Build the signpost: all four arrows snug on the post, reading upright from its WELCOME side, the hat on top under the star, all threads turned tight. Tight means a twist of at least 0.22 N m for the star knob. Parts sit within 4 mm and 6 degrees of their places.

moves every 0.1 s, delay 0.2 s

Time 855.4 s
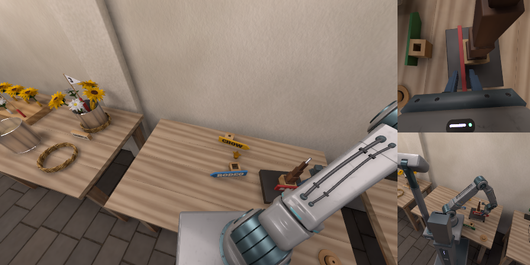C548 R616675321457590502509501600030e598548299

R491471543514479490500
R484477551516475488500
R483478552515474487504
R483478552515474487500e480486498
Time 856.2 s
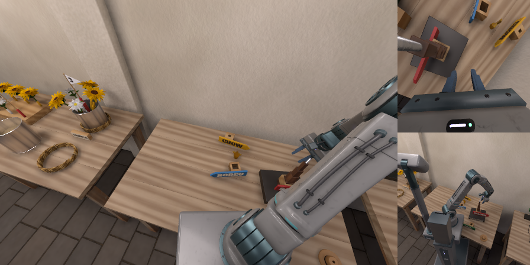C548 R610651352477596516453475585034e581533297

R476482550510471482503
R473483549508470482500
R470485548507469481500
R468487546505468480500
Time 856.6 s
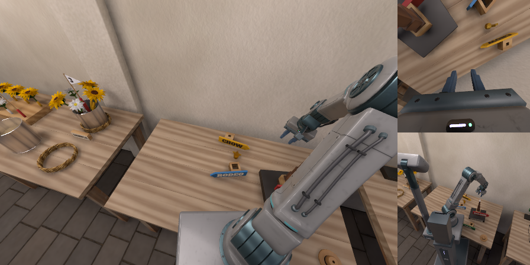C548 R602644372491597524419479555037e573530300

R465489544503467479500
R462492541501466479500
R458495538499466479503
R455499533497466479500
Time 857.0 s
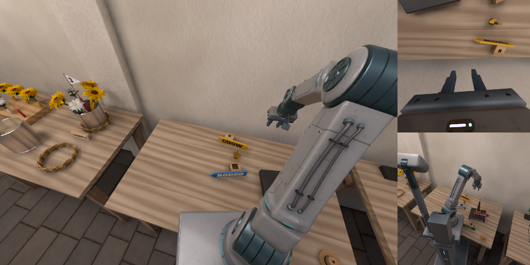C548 R589639390505595530401501513037e564530306

R452502530495467479500
R450507524493467480500
R448511519492468482500
R447515512490470484500
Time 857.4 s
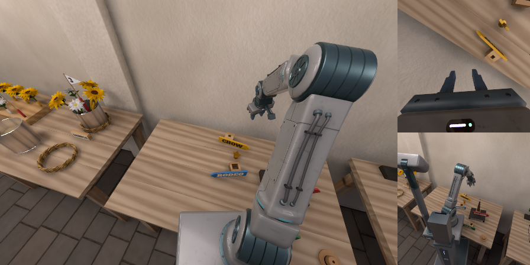C548 R572638404517593533411529466040e552531315

R447518507489472485500
R447520503488473487500
R448522500488474488500
R448523498488474489500
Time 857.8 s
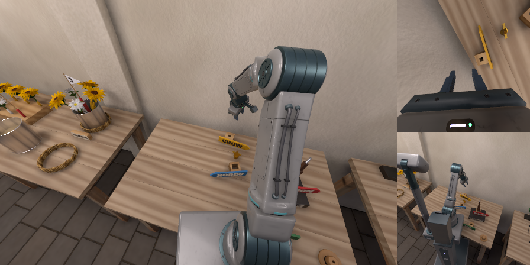C548 R551643410526592529442539429040e541536323

R447523497487474490500e481519520
R447523497486475491500e482522520
R448523497486475491500e480524521
R448523497486475491500
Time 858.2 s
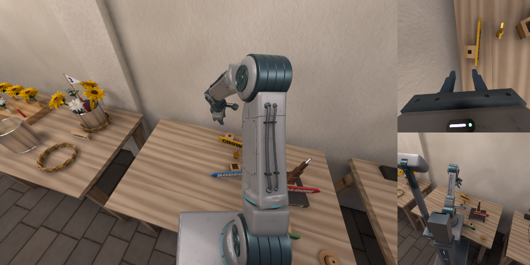C548 R530652409531592524478531407040e532542331

R448523497486475492500
R453528498487477493500
R460533498489481495500
R474532498493488497500
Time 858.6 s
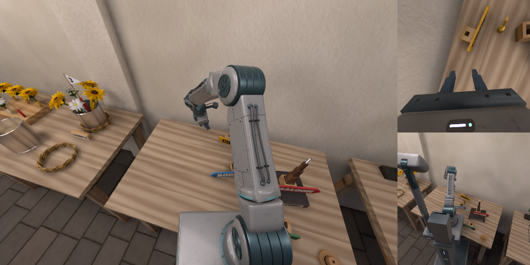C548 R509661408535592517515512402040e523552339

R488527499497494499500
R498516500
hold
R500500500500500500500
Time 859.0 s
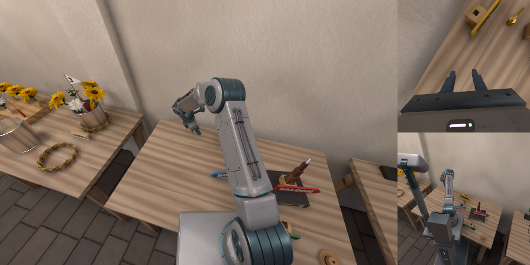C548 R498673408537592513534500406040e516564345

hold
hold
B497500498
B488500493
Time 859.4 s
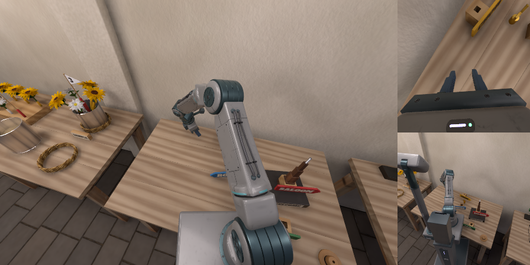C548 R497675408537592513534500406040e516565346

B475500485
B461501476
R501499499 B449501469
B440502464
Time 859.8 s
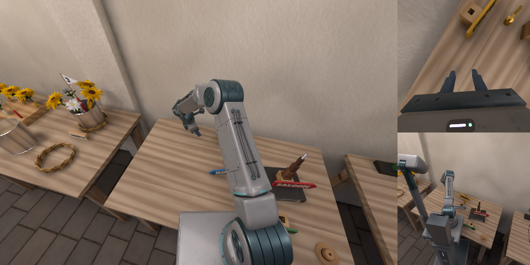C548 R497675407537592513534500406040e515565347

R501499499 B434502461
R501499499 B431502458
B431502458
B435502460
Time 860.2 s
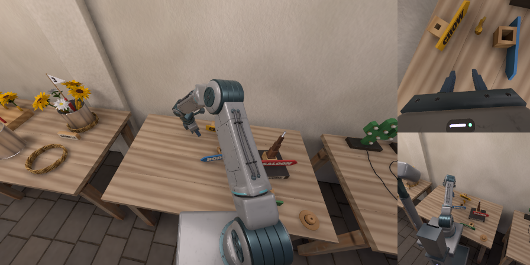C548 R498675408537592513534500406040e514565349

B442502463
B451502470
B462501477
R499500501 B475501486
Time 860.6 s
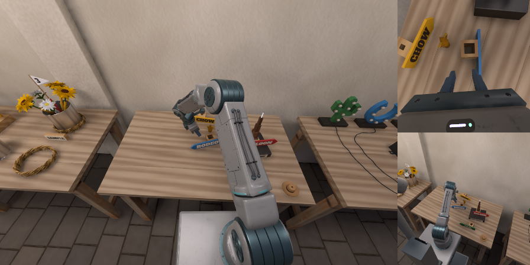C548 R498675408537592513534500406040e515564348

R498500501
hold
hold
hold
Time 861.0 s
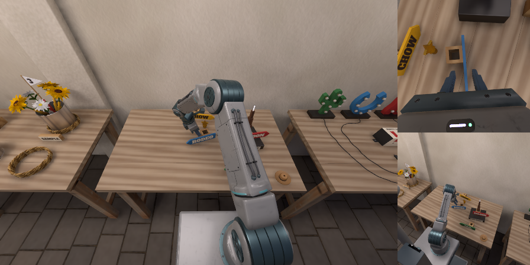C548 R497675408537592514534500406040e516564346

hold
hold
hold
R505511499 B500500500
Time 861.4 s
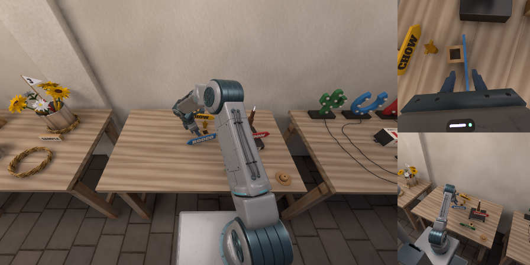C548 R497675408537592513534500406040e516565346

R509522498500501500496
R510533498
R507535499
R504533499
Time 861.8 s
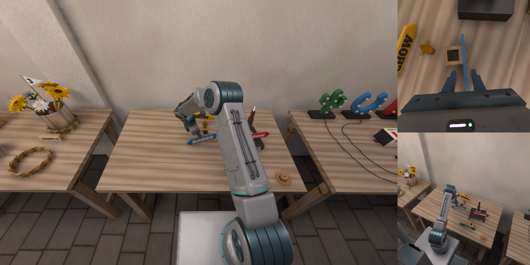C548 R500680407537592513533500406036e516566347

R502527500500500500497
R501518500
R500510500
R500503500
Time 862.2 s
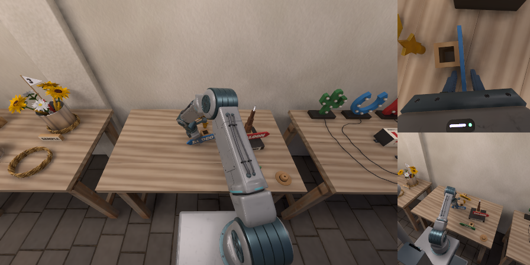C548 R501693407537592513533500406033e515574350

hold
hold
R500500500500500500468
hold
hold
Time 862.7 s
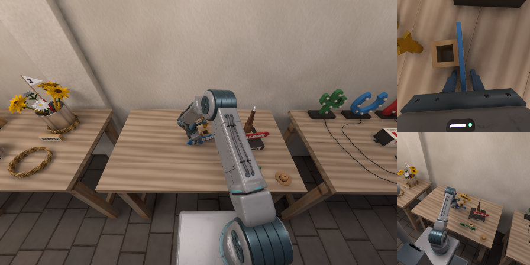C548 R501694407537592513533500406033e514576351

hold
R500497500
R501487499
R503473497
R509459491500501500500
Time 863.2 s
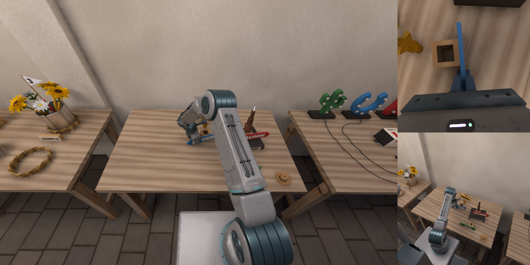C548 R501694407537592513533500406009e514576350

R516452485500502500500
R522450479500502500500
R526452476500502500500
R529453476500503500500
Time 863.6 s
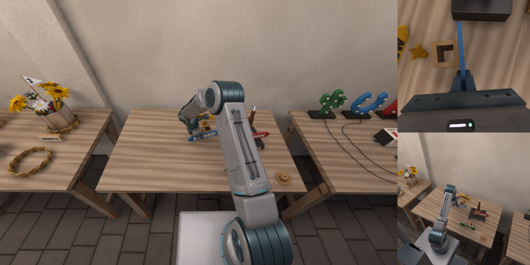C548 R504680404537592513532500405009e518564345

R530452478500503500500
R531452481499503500500
R532451485499503499500
R533451490499503499500
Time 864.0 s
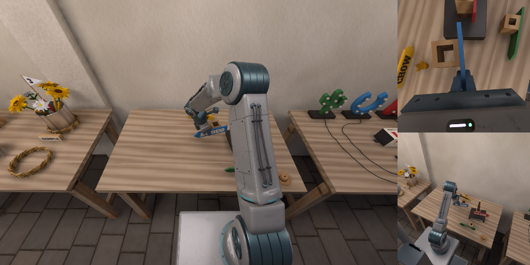C548 R515661395537592512529501404009e526546334

R533451494500503500500
R535452500500503500500
R536452505500503500500
R535453511500503499500
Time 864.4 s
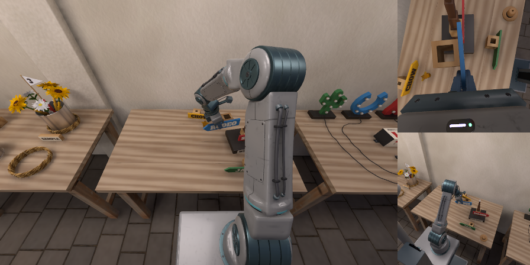C548 R528642390537592510525500403009e534534321

R536455514
R539459514500502499500
R542465511500503500500
R538479506500503500500
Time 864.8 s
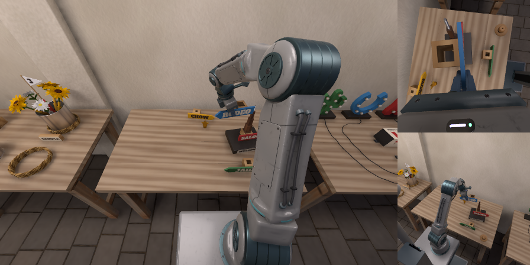C548 R542623394538592508522500402009e540529313

R530493501
R517504499
R507508499
R501508500
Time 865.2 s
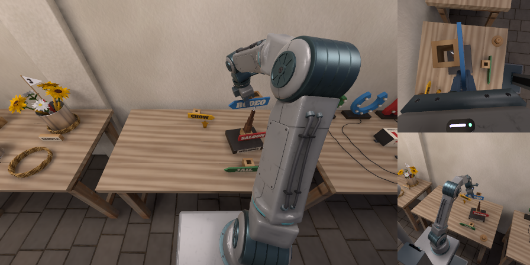C548 R557614396538592507519500402009e544528311

R499506500
hold
hold
hold
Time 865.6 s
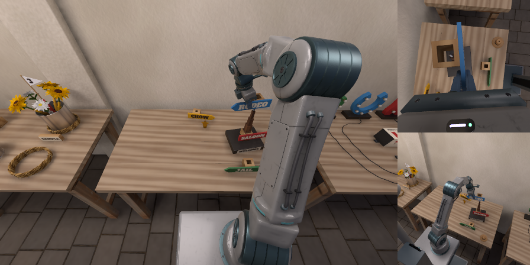C548 R558616396538592507519500402009e545528312

R505502505500501500500
R509506509e508507510
R509517508
R504527503
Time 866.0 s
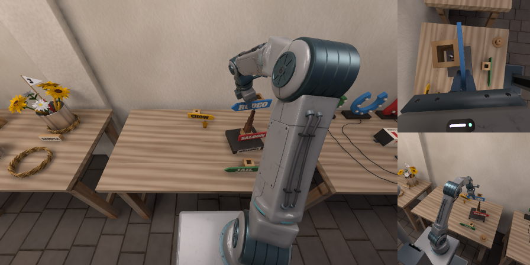C548 R560617397538592507518500402009e545528312

R500537500
R499545500
R500550501
R500548500
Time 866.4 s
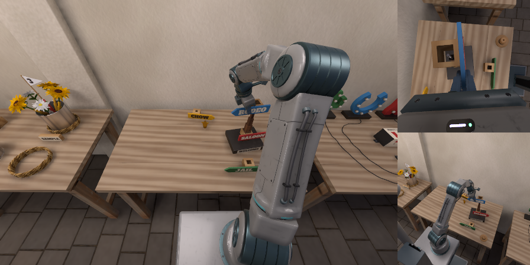C548 R561629399538592506518500402009e547532317

R500540500
R499530500
R500520500
R500513499
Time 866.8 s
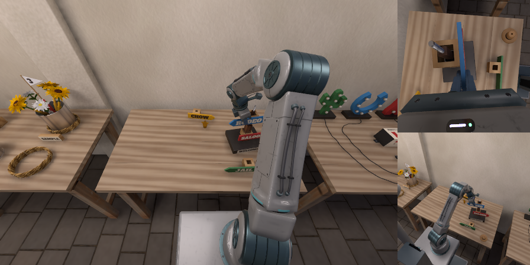C548 R561647399538592506518500402009e547538325

R500507499
R500504500
R500502501
hold
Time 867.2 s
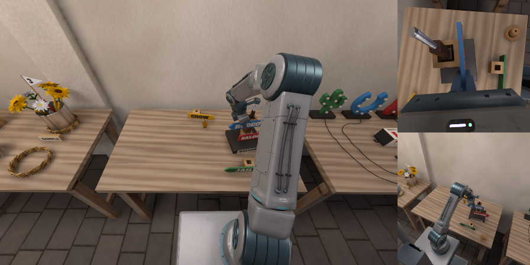C548 R561652399538592506518500402009e547541328

R500500500
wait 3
R500501500
R500503499
R500504499
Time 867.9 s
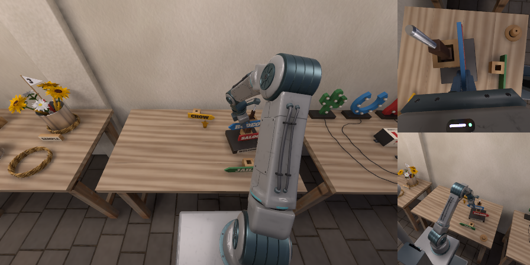C548 R561652399538592506518500402009e547541329

R500504499
R500504500
R500504500
R500504500
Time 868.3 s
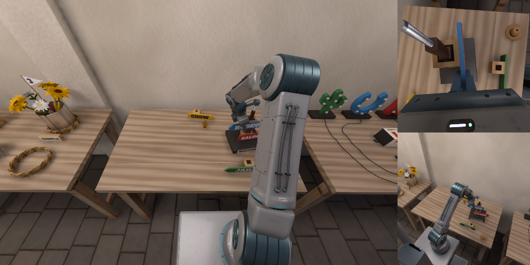C548 R561654399538592507518500402009e547542329

R500503500
R500503499
hold
hold
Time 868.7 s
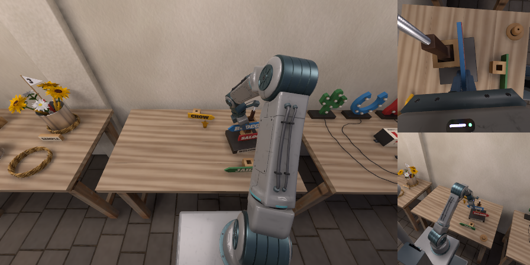C548 R561656399538592507518500402009e547542330

R500499500
hold
R500500500
R500507500
R500514500
R500518500
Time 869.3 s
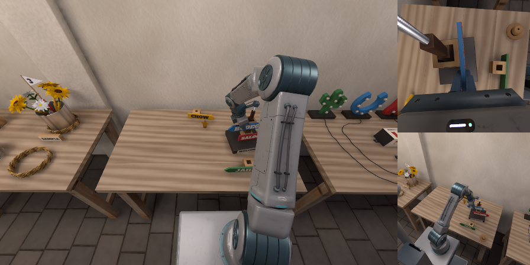C548 R561656398538592507518500402009e547543330

R500518500
R500518500
R500516500
R500510500
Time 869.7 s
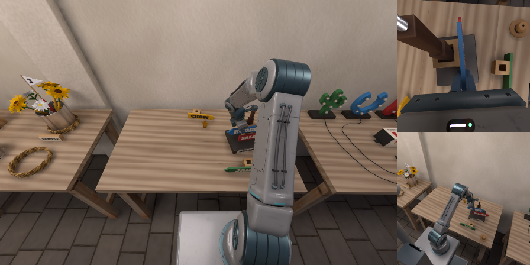C548 R561663399538592506518500402009e547546333

R500504500500500500518
hold
hold
hold
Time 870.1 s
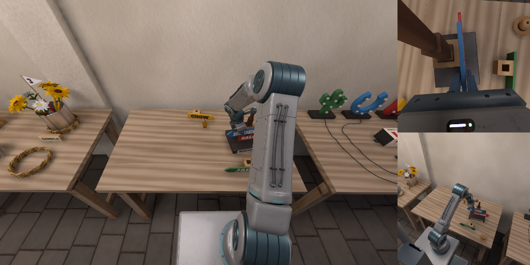C548 R561667399538592506518499402026e546548336

R499498499
R495488499
R489476497501500500504
R484463492504500504500
R482459483507500509506
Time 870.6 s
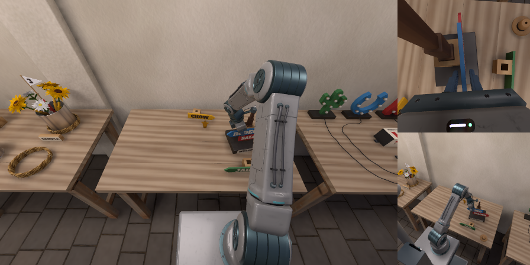C548 R560664398538592507518500402027e546547335

R486467469514500517500
R490482455518500522504
R495498446514502519500
R497510445506503510500
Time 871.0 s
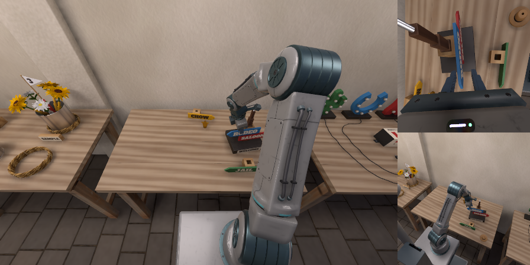C548 R554651390524595519517516403040e547534320

R498525447494505497500e485495495
R501535449485507486500e473507519
R504542455482508481500e469518537
R505544463484507481500
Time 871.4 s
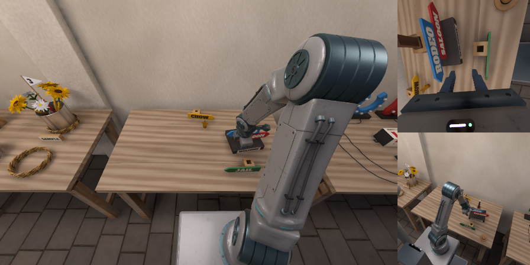C548 R552656368517596522510521403040e547526306

R504539477490504487500
R502531489495502494500
R501517496498501498500
hold
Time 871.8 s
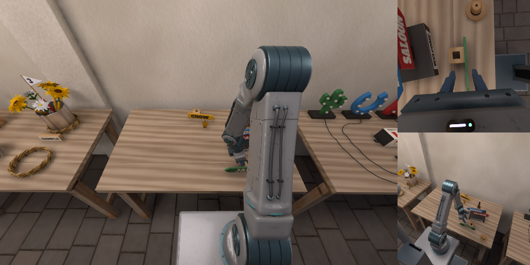C548 R554672355538592503505501400040e535534321

hold
hold
R500500501
hold
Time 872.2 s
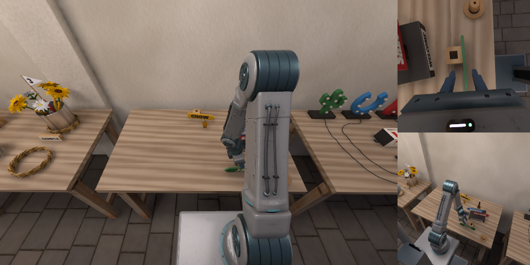C548 R554674355539592502504500400040e533537325

R500500501
R500500501
hold
hold
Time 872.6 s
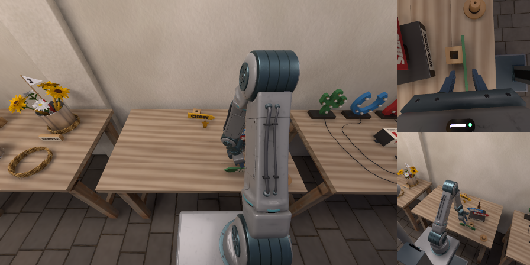C548 R554674355539592502504500400040e534537326

hold
R503511499500500500497
R507523498
R508533498
R506535499500500500496
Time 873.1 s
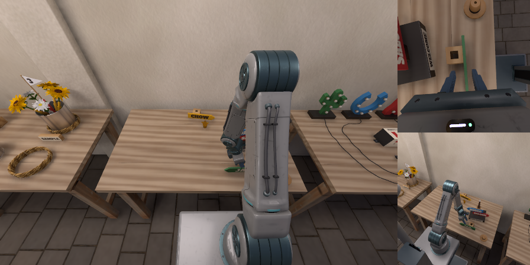C548 R554676355539592502504500400037e533538327

R503533498
R501527499
R500517500
R500509500
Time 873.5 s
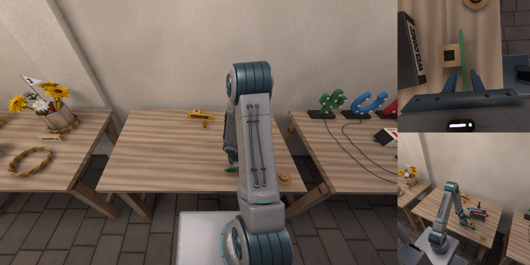C548 R557689354539592501504500400033e528549337

R500504500
hold
hold
R500499500500500500467
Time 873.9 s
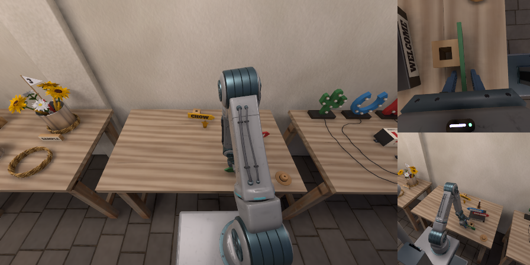C548 R557694354539592502504500400033e524554340

hold
hold
hold
R500498500
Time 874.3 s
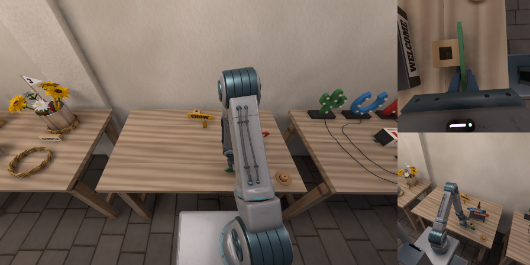C548 R557694354539592502504500400009e524554340

R501487501
R501473502
R501457506
R501447510500499500500
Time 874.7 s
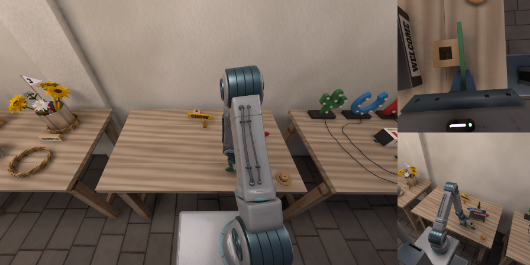C548 R557691354539592502504500400009e525552339

R501442515500498500500
R501443518500498500500
R501443521500498500500
R502444521500497500500
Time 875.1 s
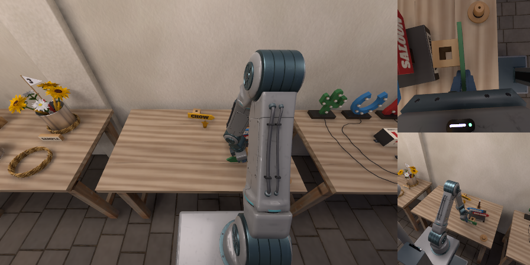C548 R557670359539592502506500400009e536537325

R502444522500497500500
R502444523500497500500
R501445525500497500500
R502446525500497499500
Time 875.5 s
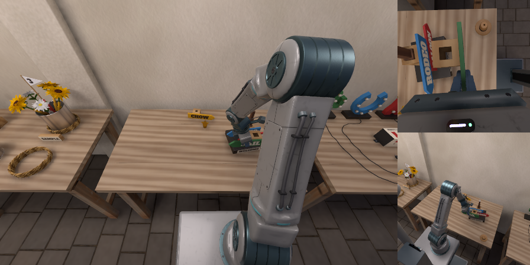C548 R558648368538592504509500400009e541527311

R502447527500497499500
R502449531500497500500
R503454536500497500500
R503462540500496499500
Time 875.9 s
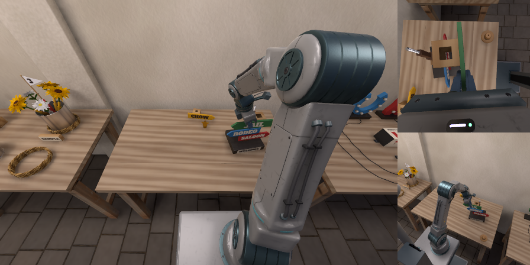C548 R558626378539592505513500401009e542523303

R503478538501497499500
R502493531501498500500
R502504517
R501508507
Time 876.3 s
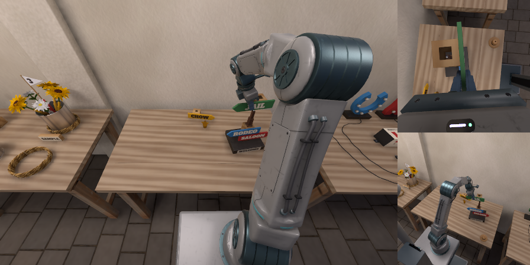C548 R559613393538592507517500402009e543525307

R500508500
R500506500
hold
hold
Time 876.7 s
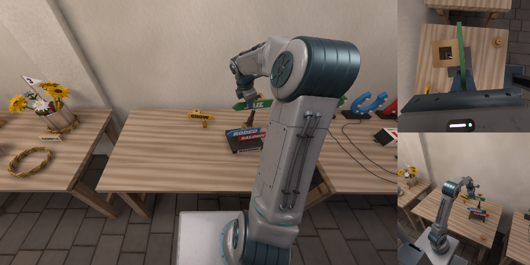C548 R559616396538592507518501402009e543528311

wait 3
R500499499
R500499498
hold
hold
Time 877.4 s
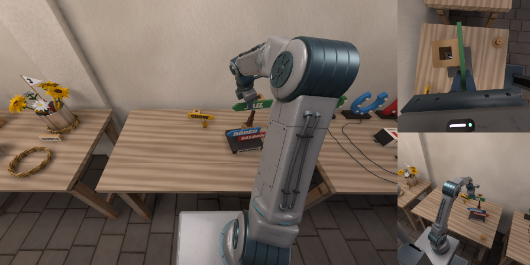C548 R559617396538592507518500402009e543528311

hold
R503502506
R505506511
R505515510
